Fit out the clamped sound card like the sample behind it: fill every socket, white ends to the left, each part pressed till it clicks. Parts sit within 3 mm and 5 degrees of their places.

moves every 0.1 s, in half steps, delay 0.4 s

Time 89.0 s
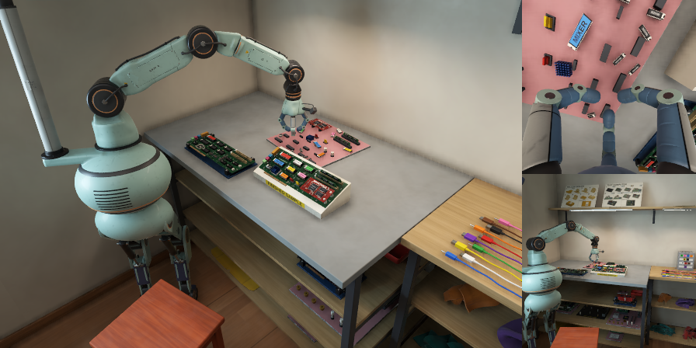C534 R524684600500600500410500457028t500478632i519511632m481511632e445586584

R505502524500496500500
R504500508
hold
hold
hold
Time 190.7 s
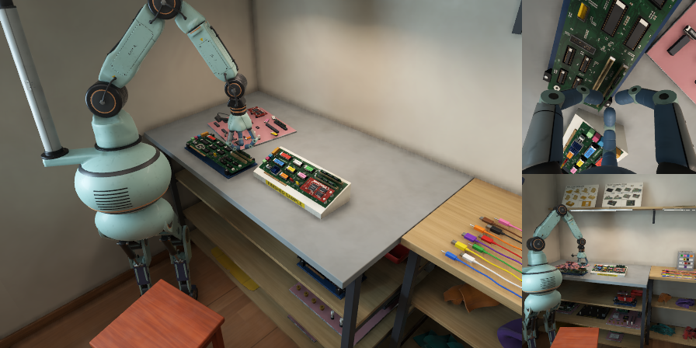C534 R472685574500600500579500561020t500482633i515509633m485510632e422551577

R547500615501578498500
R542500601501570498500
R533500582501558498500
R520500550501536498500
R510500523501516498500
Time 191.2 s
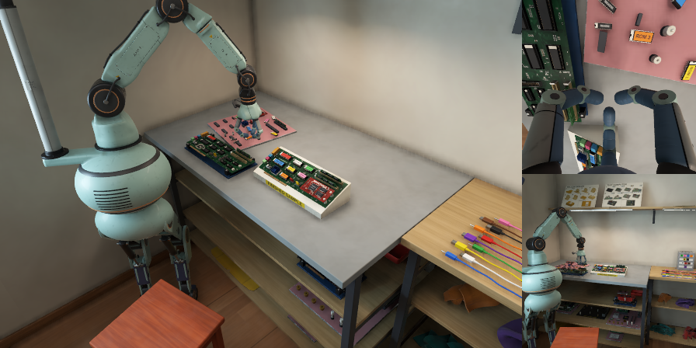C534 R482685598500600500599500513018t500483632i515509633m485509632e424556587

R504500508501506498500
R502500501
hold
hold
hold
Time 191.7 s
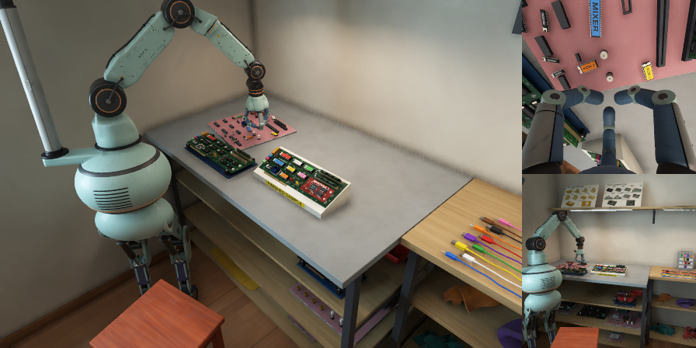C534 R488684614500600500597499476018t500483632i514508633m485509632e426563596

R499512504500502500500
R498524509
R498534513
R498538513
R497538510
R497534508502500501500
R499526504
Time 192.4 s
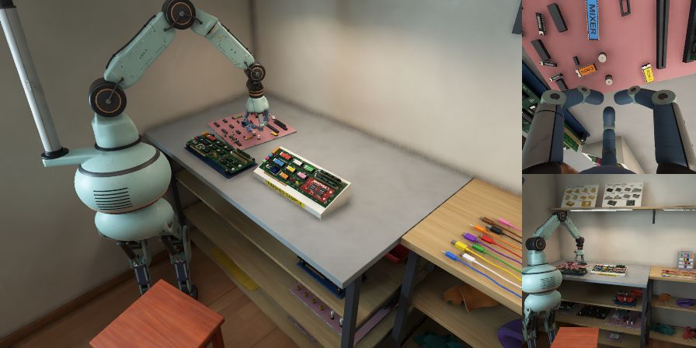C534 R488687614501600500597499474018t500483632i514508633m485509632e427564597

R500520500
R500512500
R498508499
hold
hold
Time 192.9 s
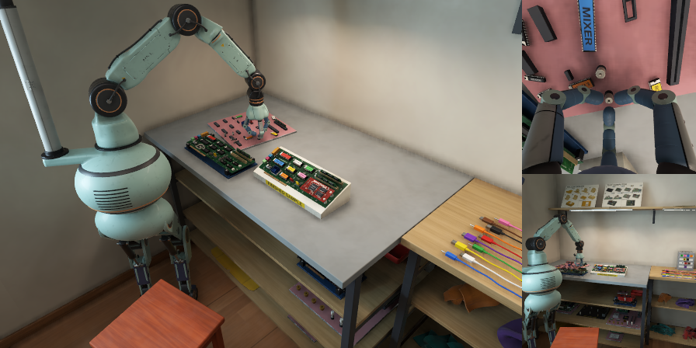C534 R487696617500600500597500474018t500483632i514508633m485509632e430570599

hold
Rt500505500i496497500m504497500
hold
Rt500504500i495497500m504497500
Rt500504500i495498500m504498500
Rt500501499i498499498m502499498
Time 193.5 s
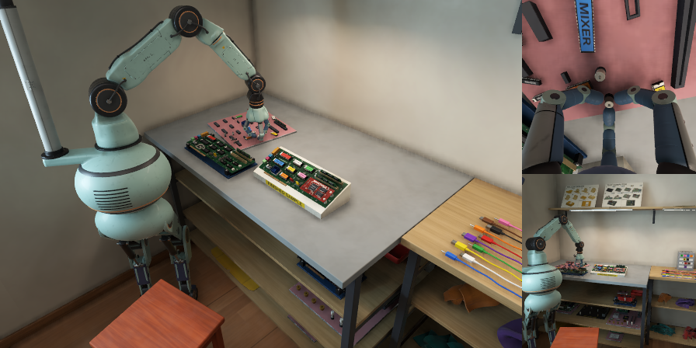C534 R487698617500600501597500474017t500483632i514508633m486509632e431571599

Rt500502498i496498496m504498497
Rt500504496i493496494m507496494
hold
hold
Rm506497496
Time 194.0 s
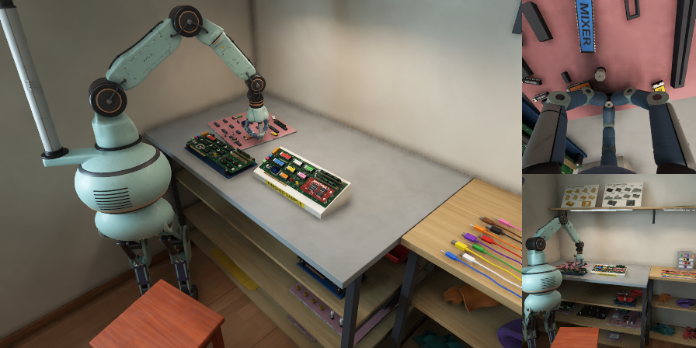C534 R487698617500600501597500474009t500488633i511506633m489506633e431571599

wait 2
R500486500
R500468500
R500448500
R499434494500504500500
R493432480500514500500
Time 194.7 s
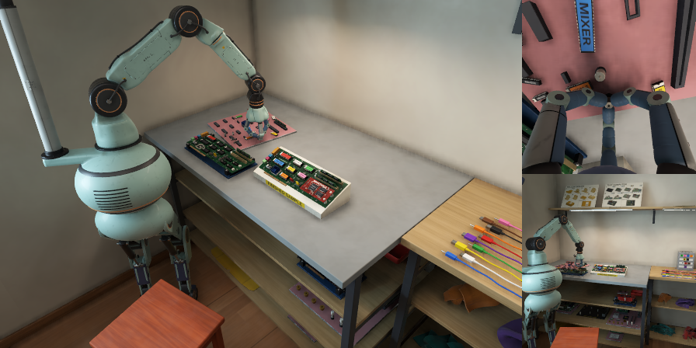C534 R487698617500600501597500474007t500488631i510506632m489505632e431571599

R483444460499528502500
R471466431499550502500
R462486404500568500500
R455494389498580499500
R453498382497586500500
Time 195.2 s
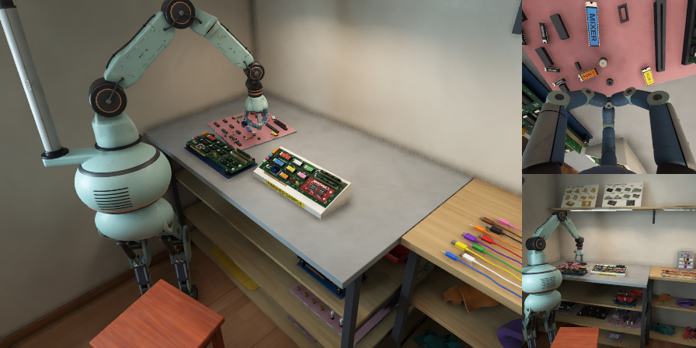C534 R487684615500600501595500470007t500488631i510506632m489505632e425562596

R451500378499588502500
R451500381499586502500
R451500381499588502500
R454500388497582500500
R457504400497572500500
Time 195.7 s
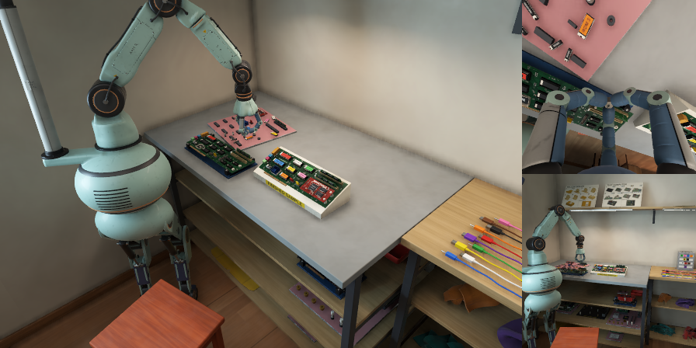C534 R476679589501600500557500418007t500488631i510506632m489505632e419551584

R467508420497558500500
R481510448497538500500
R492508477499516502500
R498506493500506500500
hold
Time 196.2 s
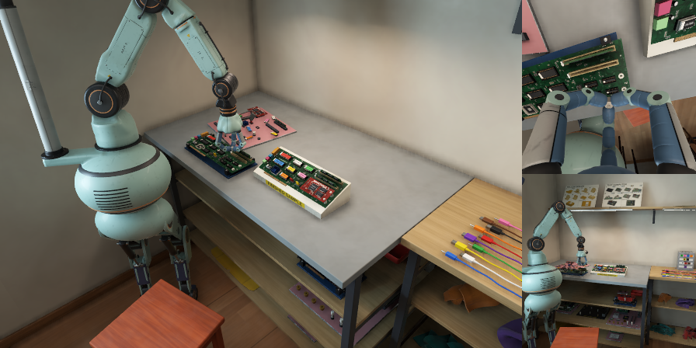C534 R463680558500600501483501401007t500488631i510506632m489505632e416545569

hold
R501500498
hold
R500500500
R500502500t500505497i492494493m509496494
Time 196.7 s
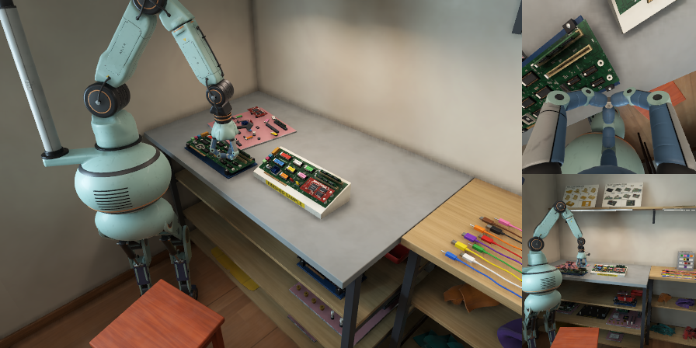C534 R461681551500600500465500406007t500488631i510506632m489505632e416545565

R504510501t500510493i485490487m516492488
R509520502t500515489i479488480m521489481
R513530502m521489480
R513536502i479488479
R510536500t500515488
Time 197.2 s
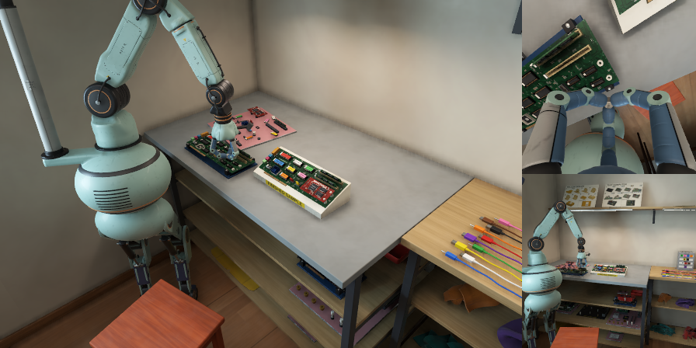C534 R461682550500600500465500406007t500489631i510505632m490505632e417545565

R507530500
R504522501
R502516501
R500510500
R498508499
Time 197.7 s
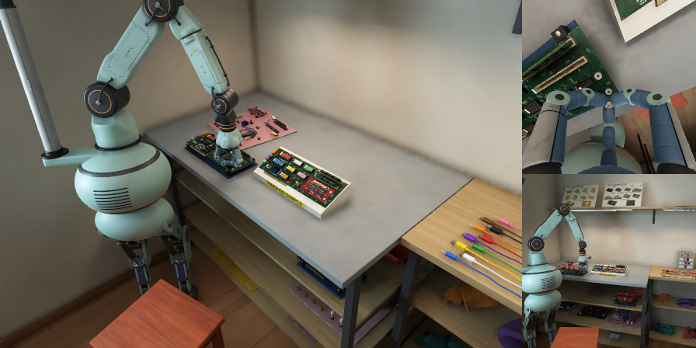C534 R464690551500600500465500406006t500489631i510505632m490506631e424551564

R498506499
R500506500
R502508501
R502508501
R501514498
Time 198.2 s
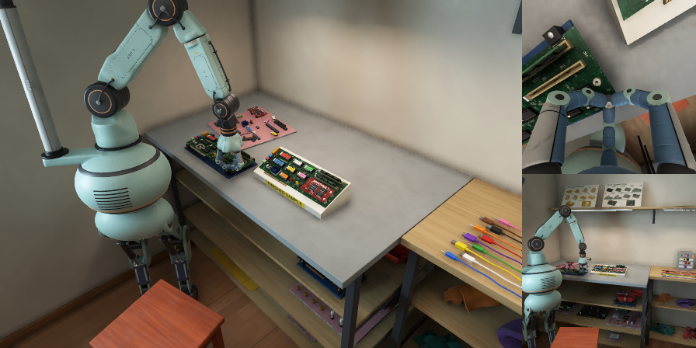C534 R464694551500600500465500406006t500489631i510505632m490506631e427553564

R501518498
R501520498
R501522498
R502522501
R503520500i478488481m521488482
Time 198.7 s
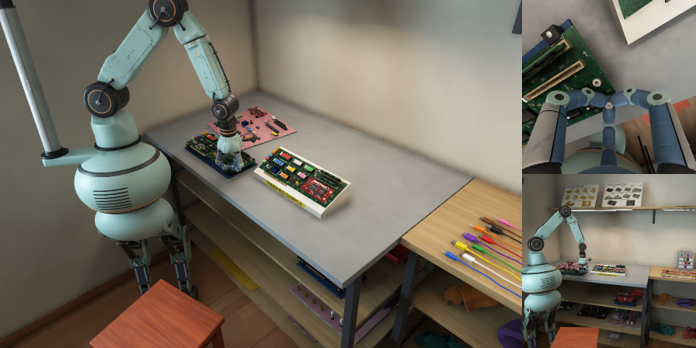C534 R464695551501600500465500406007t500489631i510505631m490506631e427554564

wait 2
R503516500t500508495i488493492m512493492
R503510500t500499500i499500500m501500500
R503506500t500498500i501501500m499501500
R503498500t500496500i504502500m497502500
R500484500t500491501i508505501m493504501
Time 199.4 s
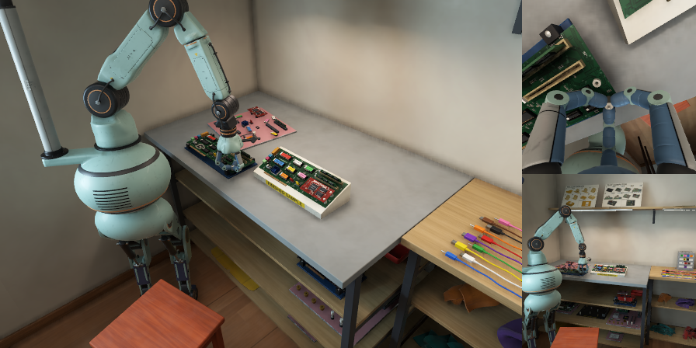C534 R464695551501600500465500406007t500489630i510505630m490506630e428554564

R500470500t500492502i508505502m492505502
R500456500
R501450506499498502500m497502501
R504462525499488502500t500499501
R510476550500478500500
